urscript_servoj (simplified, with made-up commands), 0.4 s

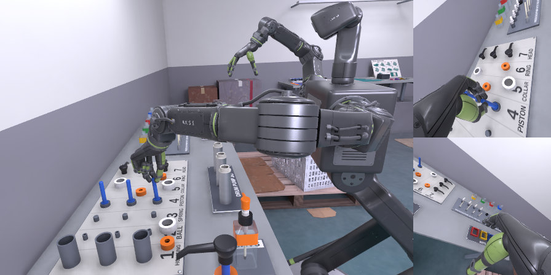R joints 21 118 23 113 117 -84 31, 328 -344 334, 0 0 -100, 100 0 0, 96, tips 15 -12 123, 21 106 124, 4 106 125, -13 107 122, -28 104 102. L joints 109 49 -111 90 96 -47 10, 575 214 81, -1 0 -100, -86 51 1, 6, tips 16 -40 121, 23 -60 124, 6 -62 123, -10 -40 63, -21 -39 57. Torso joints 341. Base. Camera 313 822 413, 16 -94 -31, -99 -15 -4
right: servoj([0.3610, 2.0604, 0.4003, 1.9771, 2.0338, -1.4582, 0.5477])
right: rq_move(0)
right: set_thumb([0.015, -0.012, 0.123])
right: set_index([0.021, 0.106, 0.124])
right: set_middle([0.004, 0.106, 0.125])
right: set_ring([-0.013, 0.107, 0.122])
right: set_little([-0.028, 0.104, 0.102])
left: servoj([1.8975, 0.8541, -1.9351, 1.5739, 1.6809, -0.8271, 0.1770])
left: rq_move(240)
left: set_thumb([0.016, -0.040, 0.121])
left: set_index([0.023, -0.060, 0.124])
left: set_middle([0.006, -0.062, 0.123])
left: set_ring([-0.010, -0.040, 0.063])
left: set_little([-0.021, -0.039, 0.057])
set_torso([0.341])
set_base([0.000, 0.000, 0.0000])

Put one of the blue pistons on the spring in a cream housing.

left: servoj([1.8868, 0.8553, -1.9377, 1.5789, 1.6689, -0.8160, 0.1842])
left: rq_move(190)
left: set_thumb([0.015, -0.027, 0.124])
left: set_index([0.024, -0.066, 0.125])
left: set_middle([0.007, -0.065, 0.125])
left: set_ring([-0.010, -0.040, 0.066])
left: set_little([-0.021, -0.039, 0.060])
